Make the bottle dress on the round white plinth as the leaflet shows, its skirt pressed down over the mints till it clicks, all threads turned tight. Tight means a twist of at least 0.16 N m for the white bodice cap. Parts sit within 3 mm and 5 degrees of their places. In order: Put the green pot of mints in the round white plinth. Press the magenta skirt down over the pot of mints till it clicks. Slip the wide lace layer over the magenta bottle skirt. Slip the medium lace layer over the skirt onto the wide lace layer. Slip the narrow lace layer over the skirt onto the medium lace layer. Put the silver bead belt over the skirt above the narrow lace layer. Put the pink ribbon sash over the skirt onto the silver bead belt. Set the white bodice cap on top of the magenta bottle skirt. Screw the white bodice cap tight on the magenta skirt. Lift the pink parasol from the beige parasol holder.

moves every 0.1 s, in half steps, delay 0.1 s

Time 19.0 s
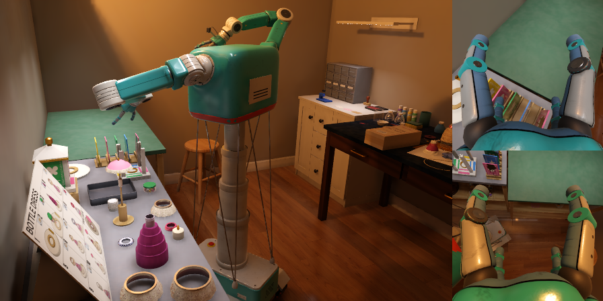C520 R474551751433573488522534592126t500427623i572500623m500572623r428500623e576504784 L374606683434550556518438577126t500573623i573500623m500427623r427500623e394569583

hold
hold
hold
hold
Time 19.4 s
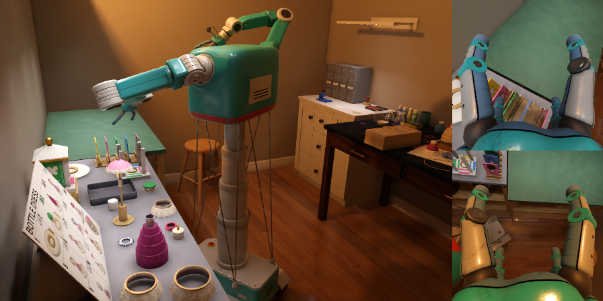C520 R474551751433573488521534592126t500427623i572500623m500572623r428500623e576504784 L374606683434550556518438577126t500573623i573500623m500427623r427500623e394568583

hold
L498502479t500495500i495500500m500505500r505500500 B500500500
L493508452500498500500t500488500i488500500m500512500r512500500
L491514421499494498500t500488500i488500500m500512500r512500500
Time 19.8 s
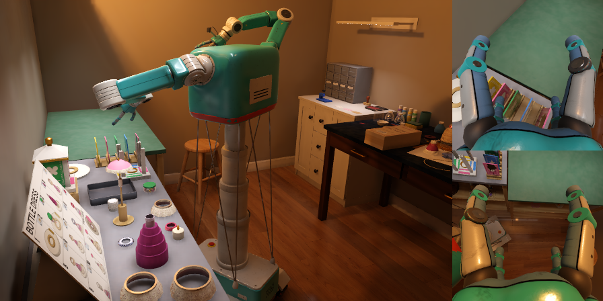C520 R474551751433573488522534591126t500427623i572500623m500572623r428500623e577504784 L374607680433550555518439577125t500570623i569500624m500431624r431500624e395568581

L488518403499494498500t500491500i489500500m500511500r511500500
L487520387499494498500t500494500i496500500m500504500r504500500
L490520377496494497500t500495500i496500500m500504500r504500500
L496516371496494497500t500496500i496500500m500504500r504500500
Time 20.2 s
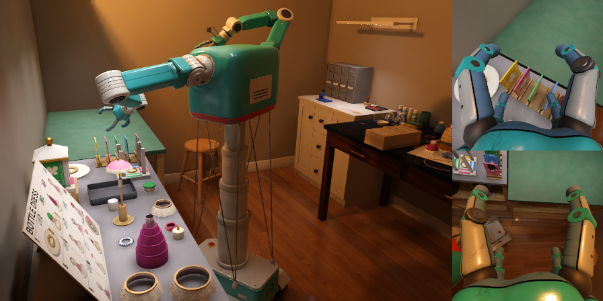C520 R474551751433573488521534592126t500427623i572500623m500572623r428500623e577504784 L371611658432551552514439578102t500557624i558500624m500442624r442500624e403558566

L501514371497496495500t500501500
L511510373496496493500t500500499i497500500m500503500r503500500
L520504373495498494500t500502500i499500500m500501500r501500500
L536504378495498494500t500492500i487500500m500513500r513500500
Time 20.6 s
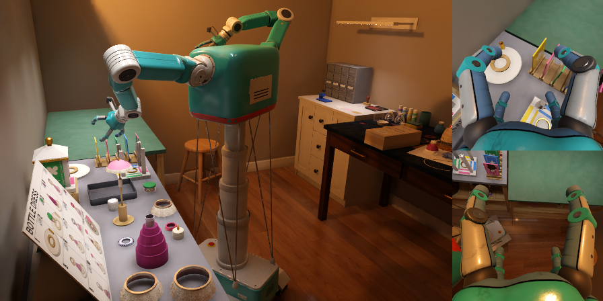C520 R474551751433573488521534592126t500427623i572500623m500572623r428500623e576504784 L373615627433556548509442581096t500556623i554500623m500446623r446500623e418531554

L550510384496498493500t500498500i499500500m500501500r501500500
L568526400498496496500t500492500i490500500m500510500r510500500
L580542416501494502500t500502500i505500500m500495500r495500500
L591558437505492504500
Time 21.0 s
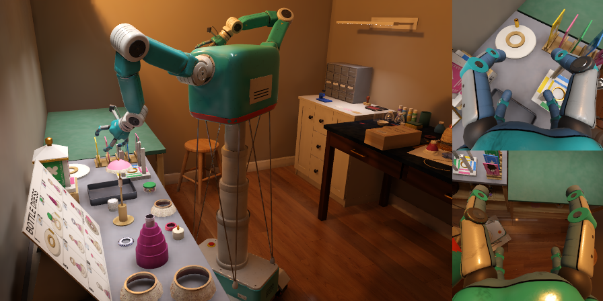C520 R474551751433573488521534592126t500427623i572500623m500572623r428500623e576504784 L384620607433560545505443582083t500550623i547500624m500453624r453500624e423521555

L598566454505490506500
L607566467503486505500m500497499
L609560475499482503500
L604550482498480501500
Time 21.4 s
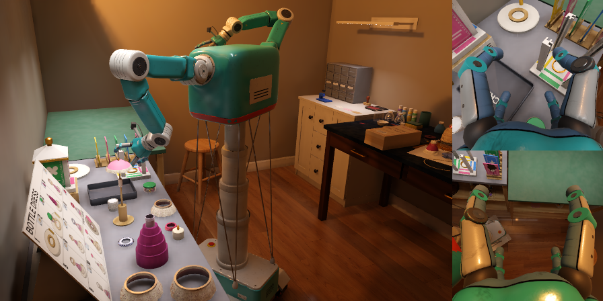C520 R474551751433573488521534592126t500427623i572500623m500572623r428500623e576504784 L408635597427556539498441581093t500553623i553500624m500447623r447500624e424543547

L593540488499482498500
L571528495498486496500e527568486
L548516498498490496500e516548496
L524508499499494498500
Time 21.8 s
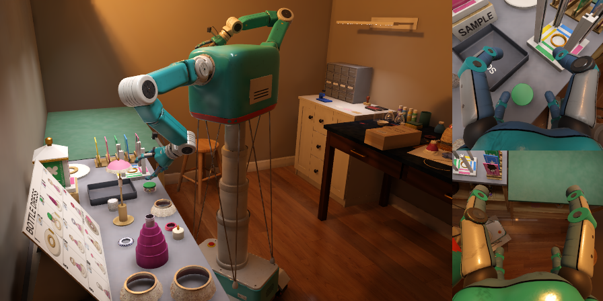C520 R474551751433573488521534592126t500427623i572500623m500572623r428500623e576504784 L423642595424557531489442581093t500553623i553500624m500447623r447500624e429557544

hold
L500498500
hold
hold
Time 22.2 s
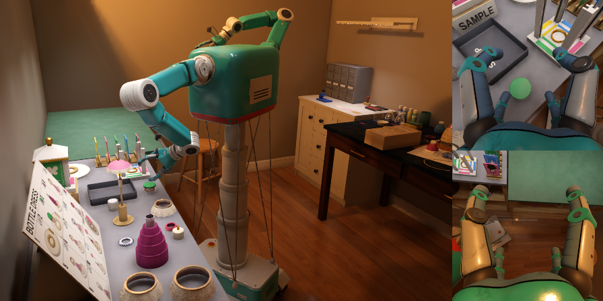C520 R474551751433573488521534592126t500427623i572500623m500572623r428500623e576504784 L425643595424558529487442581093t500553623i553500624m500447623r447500624e430560543

hold
hold
L498500501
hold
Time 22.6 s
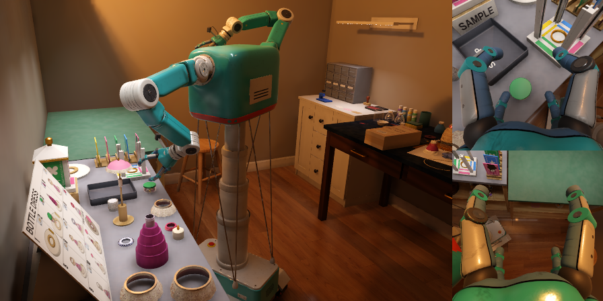C520 R474551751433573488521534592126t500427623i572500623m500572623r428500623e576504784 L425643595424558529487442581093t500553623i553500624m500447623r447500624e430560543

hold
hold
L489514492
L479532486
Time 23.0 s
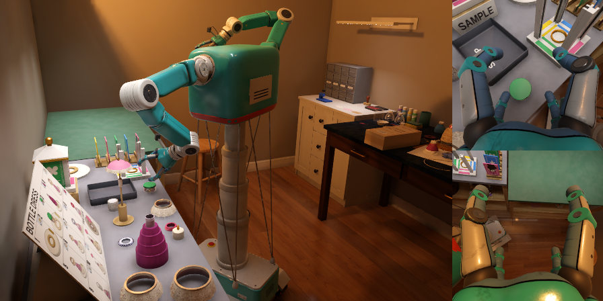C520 R474551751433573488521534592126t500427623i572500623m500572623r428500623e576504784 L425643595424558529487442581093t500553623i553500624m500447623r447500624e430560543

L479538486
L486536489
L491534496
L496530500
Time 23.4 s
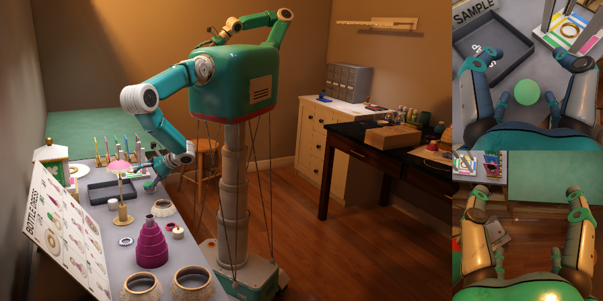C520 R474551751433573488521534592126t500427623i572500623m500572623r428500623e576504784 L420652592424558529487442581093t500553623i553500624m500447623r447500624e430563544

L498518501
hold
hold
hold
hold
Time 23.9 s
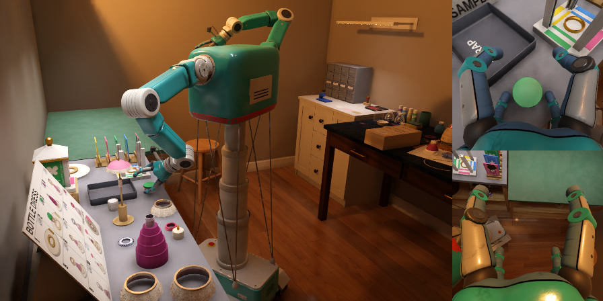C520 R474551751433573488521534592126t500427623i572500623m500572623r428500623e576504784 L420655592424558529487442581093t500553623i553500624m500447623r447500624e431567544

Lm500507500r507500500
hold
Lm500507500r507500500
Lm500506501r507500500
Lm500505501r507500500
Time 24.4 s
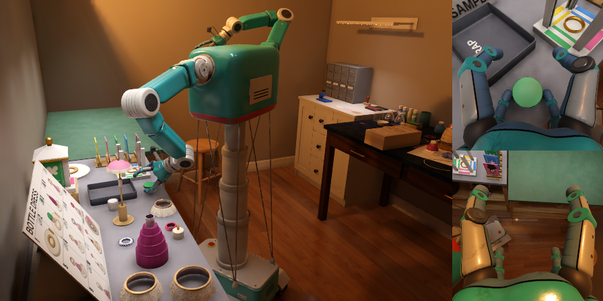C520 R474551751433573488521534592126t500427623i572500623m500572623r428500623e576504784 L420655592424558529487442581086t500553623i553500624m500454623r454500624e431567544

Lm500505501r506500500
Lm500506500r506500500
Lm500507499r507500499
hold
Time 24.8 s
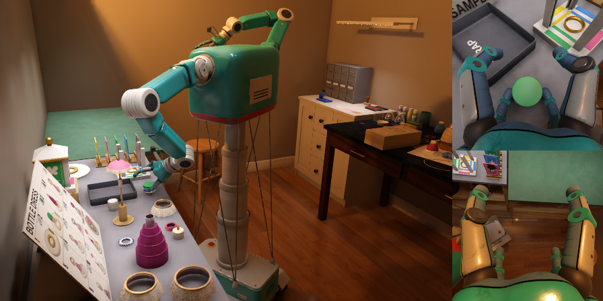C520 R474551751433573488521534592126t500427623i572500623m500572623r428500623e576504784 L420655592424558529487442581083t500554623i553500624m500457624r459500624e431567544

hold
L500494500
L500492500
L500490500
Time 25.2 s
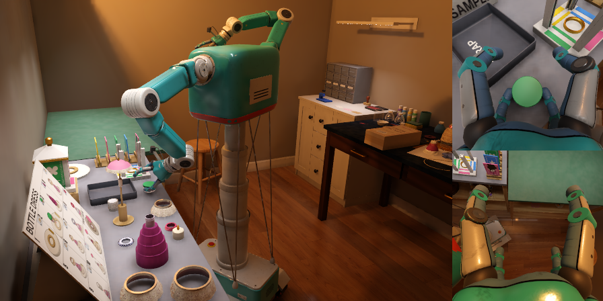C520 R474551751433573488521534592126t500427623i572500623m500572623r428500623e576504784 L420654592424558529487442581083t500554623i553500624m500458624r459500624e431566544

L500484500
L496468500
L487452497
L470436498
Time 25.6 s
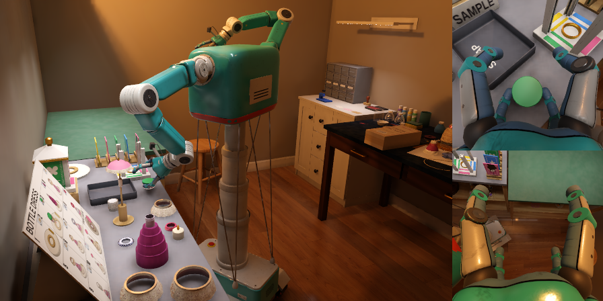C520 R474551751433573488521534592126t500427623i572500623m500572623r428500623e576504784 L419650592424558529487442581083t500554623i553500624m500458624r459500624e430563544

L450424499500502500500
L428428504501506502500
L412440509501508502500
L403460517500510500500
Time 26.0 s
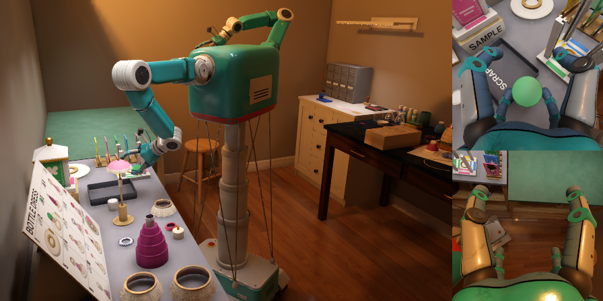C520 R474551751433573488522534592126t500427623i572500623m500572623r428500623e576504784 L407635593424557531490442581083t500554623i553500624m500458624r459500624e425545546

L398478521500512500500
L396496525500512500500
L395508527500512500500
L397514531500510500500
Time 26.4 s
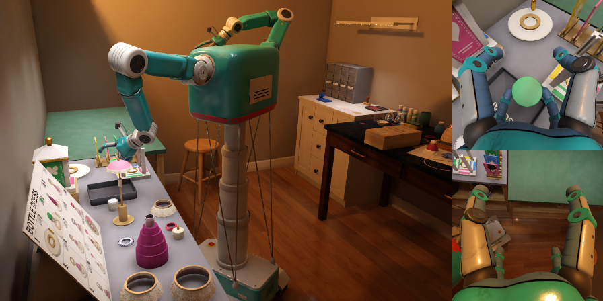C520 R474551751433573488521534592126t500427623i572500623m500572623r428500623e576504784 L385632598427558538496442582083t500554623i553500624m500458624r459500624e422534551

L400516534500508500500
L403516539
L404514545
L409510554500492500500
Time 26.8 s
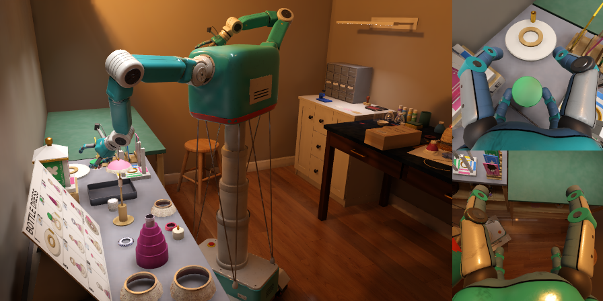C520 R474551751433573488521534592126t500427623i572500623m500572623r428500623e576504784 L364636606429557541500442581083t500554623i553500624m500458624r459500624e418541552

L415508562500482500500e459556530
L420508571498480501500
L422508572498482501500
L427512567499486498500
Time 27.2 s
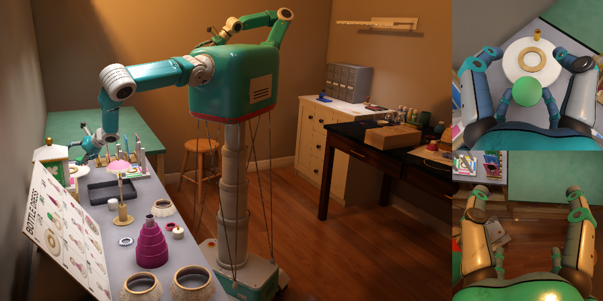C520 R474551751433573488521534592126t500427623i572500623m500572623r428500623e576504784 L345638620425557533492442581083t500554623i553500624m500458624r459500624e410553557

L433512562499492498500
L447508550
L465504532
L483502515
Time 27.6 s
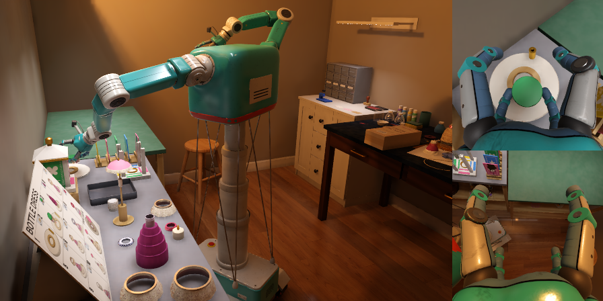C520 R474551751433573488522534592126t500427623i572500623m500572623r428500623e576504784 L331640632424558529487442581083t500554623i553500624m500458624r459500624e402562568

hold
hold
hold
hold
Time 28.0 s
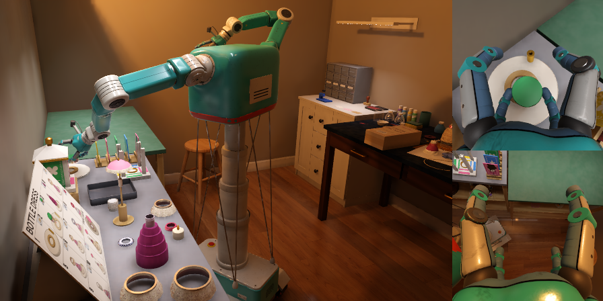C520 R474551751433573488521534592126t500427623i572500623m500572623r428500623e576504784 L330641633424558529487442581083t500554623i553500624m500458624r459500624e401563570

hold
L501496497
hold
hold
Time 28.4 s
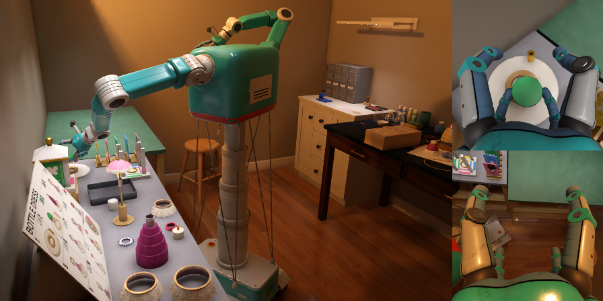C520 R474551751433573488521534592126t500427623i572500623m500572623r428500623e576504784 L330641633424558529487442581083t500554623i553500624m500458624r459500624e401563570

hold
L487506496
L474516493
L473518496
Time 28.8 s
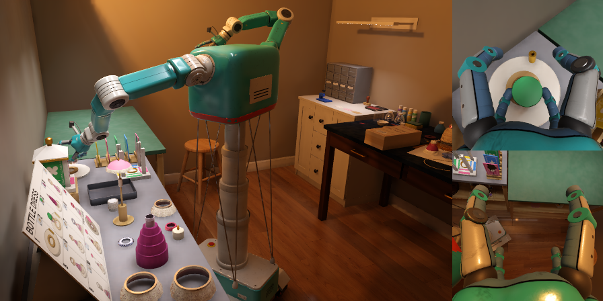C520 R474551751433573488521534592126t500427623i572500623m500572623r428500623e576504784 L328642632424558529487442581083t500554623i553500624m500458624r459500624e401564571

L481518498
L490518498
L499520498
L502518499
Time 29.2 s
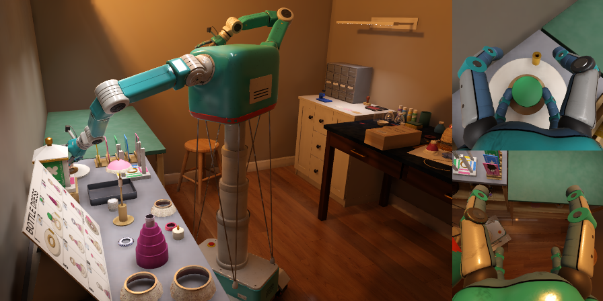C520 R474551751433573488521534592126t500427623i572500623m500572623r428500623e576504784 L324646632424558529487442581083t500554623i553500624m500458624r459500624e400568573

L502516499
L500514500
L500512500
L502506499
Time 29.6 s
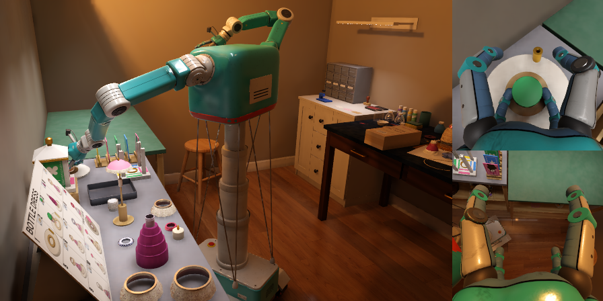C520 R474551751433573488521534592126t500427623i572500623m500572623r428500623e576504784 L324650632424558529487442581083t500554623i553500624m500458624r459500624e400571574

L502500499
hold
hold
hold
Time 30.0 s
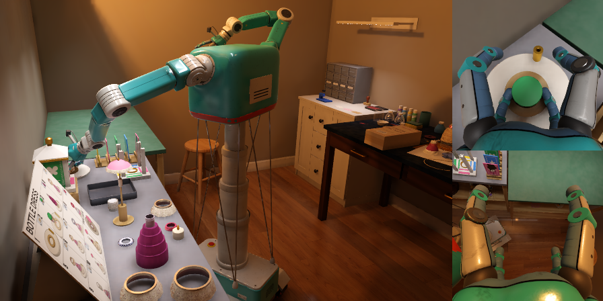C520 R474551751433573488521534592126t500427623i572500623m500572623r428500623e576504784 L324651632424558529487442581083t500554623i553500624m500458624r460500623e400572575

Lm500504500r504500500
L500496500m500501500r501500500
Lt500501500i501500500m500499500r499500500
L502492499t500503500i503500500m500498500r498500500
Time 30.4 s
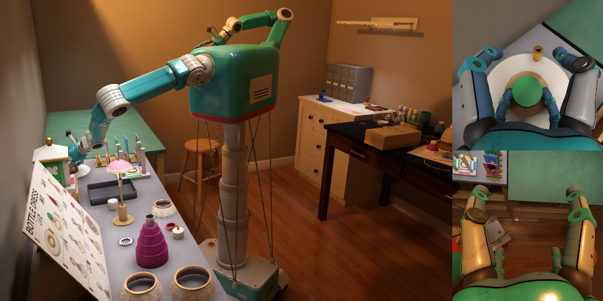C520 R474551751433573488522534592126t500427623i572500623m500572623r428500623e576504784 L324651632424558529487442581083t500554623i553500624m500457624r459500624e400572575

L505476497t500504500i504500500m500497500r497500500
L513456491t500505500i505500500m500496500r496500500
L534440478501498502500t500502500m500489500r487500500
L555430467t500499500i501500500
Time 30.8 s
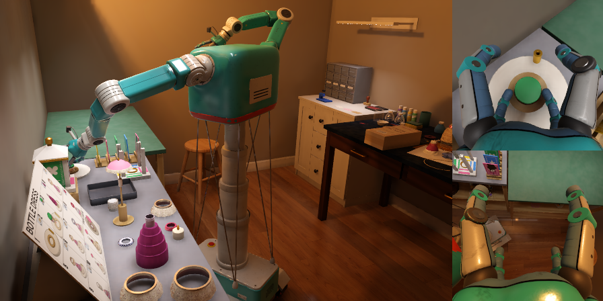C520 R474551751433573488522534592126t500427623i572500623m500572623r428500623e576504784 L326645631424557529487442581092t500558624i557500624m500453624r455500624e400568572

L569420455502498504500i498500499r492500499
L576414447503496505500t500498499
L577416440503494510500t500498500
L575418436504494512500t500499500
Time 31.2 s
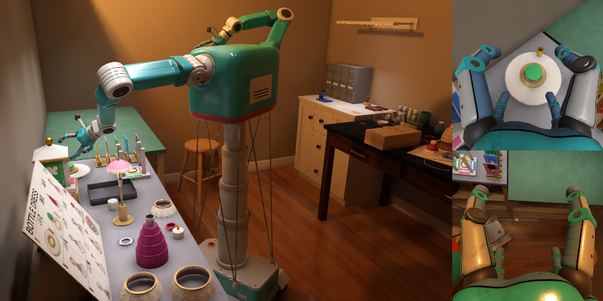C520 R474551751433573488521534592126t500427623i572500623m500572623r428500623e576504784 L342628620421555528487441580098t500556623i556500623m500445624r445500623e407552560

L573424428506492517500
L570430421507488521500
L563440413508484528500
L555450406508480532500
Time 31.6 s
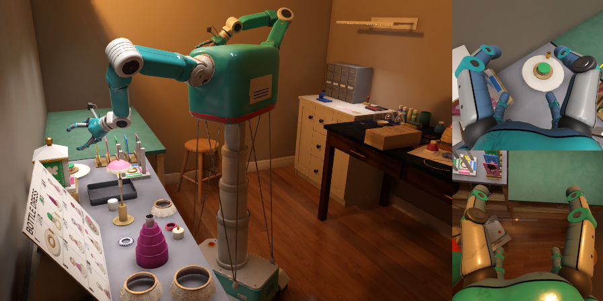C520 R474551751433573488521534592126t500427623i572500623m500572623r428500623e576504784 L358611602411540522490435576098t500556623i555500623m500444624r445500623e420529553

L551458399508476532500
L549464394506472529500
L550464393501470520500
L551464390499468512500
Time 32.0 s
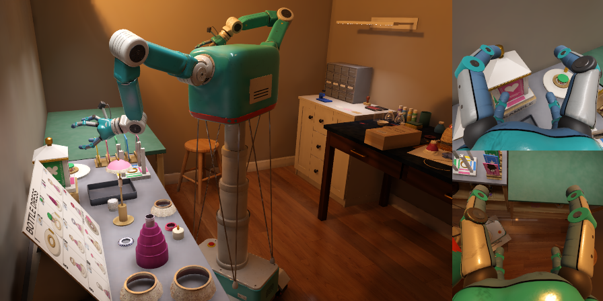C520 R474551751433573488522534592126t500427623i572500623m500572623r428500623e576504784 L368604582403522507490431571098t500556623i556500623m500444624r445500623e423525553

L554464391500466504500
L554466391499466498500e523452513
L554464391500466491500e528442519
L552464392503464487500
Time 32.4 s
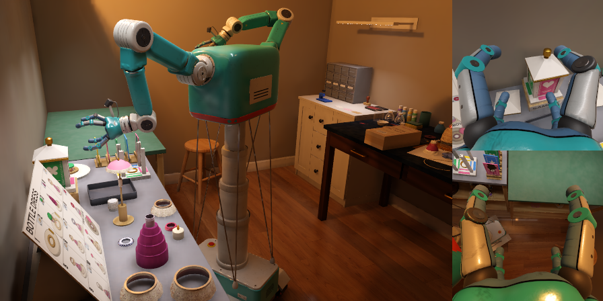C520 R474551751433573488522534592126t500427623i572500623m500572623r428500623e576504784 L379597558404521484474431567098t500556623i556500623m500444624r445500623e426516555

L555466393505462484500
L557468392506462481500
L560474395509460482500
L564486397510458484500
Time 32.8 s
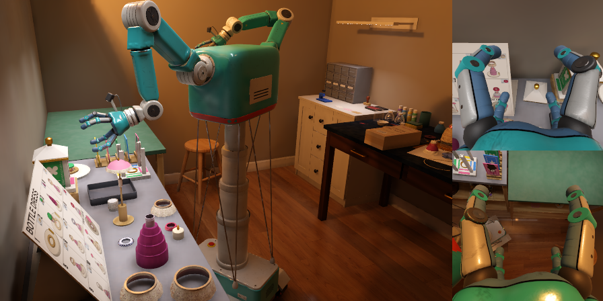C520 R474551751433573488521534592126t500427623i572500623m500572623r428500623e576504784 L391590534415533459448433554098t500556623i556500623m500444624r445500623e432502562

L569500403511456486500
L573510406509454486500
L577522413508454489500
L580534420507452492500
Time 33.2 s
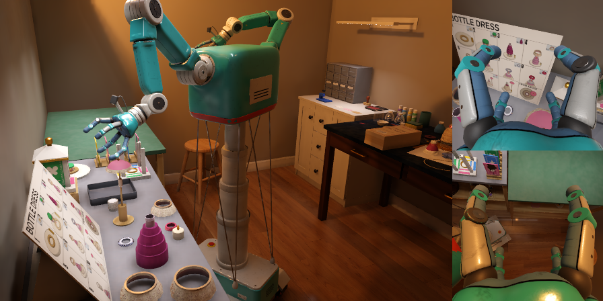C520 R474551751433573488521534592126t500427623i572500623m500572623r428500623e576504784 L407592513436545438428437528098t500556623i556500623m500444624r445500623e433498565

L583546426506450495500
L584554432505450497500
L585562438504450498500
L583568443502452499500
